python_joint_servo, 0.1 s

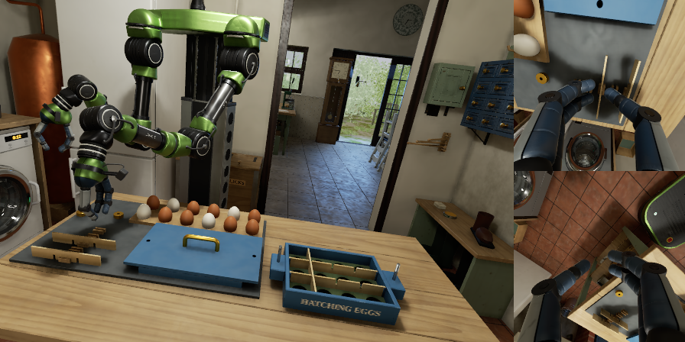R joints 5 1 137 -22 -93 -161, 468 -304 179, 11 -8 -99, -82 56 -14, 25, tips 0 -22 145, 12 20 146, -12 20 146. L joints -15 33 80 -16 -84 -153, 674 89 121, -11 -2 -99, 96 26 -11, 14, tips 0 16 146, 12 -15 146, -12 -15 147. Torso joints 599. Base. Camera 1198 645 501, -92 -25 -32, -30 95 12
right.servo_j([0.083, 0.011, 2.385, -0.377, -1.620, -2.802])
right.gripper.move(0.025)
right.move_thumb(0.000, -0.022, 0.145)
right.move_index(0.012, 0.020, 0.146)
right.move_middle(-0.012, 0.020, 0.146)
left.servo_j([-0.257, 0.584, 1.402, -0.284, -1.467, -2.671])
left.gripper.move(0.014)
left.move_thumb(0.000, 0.016, 0.146)
left.move_index(0.012, -0.015, 0.146)
left.move_middle(-0.012, -0.015, 0.147)
torso.move(0.599)
base.move(0.000, 0.000, 0.000)

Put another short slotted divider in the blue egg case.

right.move_index(0.012, 0.021, 0.146)
right.move_middle(-0.012, 0.021, 0.146)
left.servo_j([-0.272, 0.574, 1.342, -0.272, -1.391, -2.665])
left.move_middle(-0.012, -0.014, 0.147)
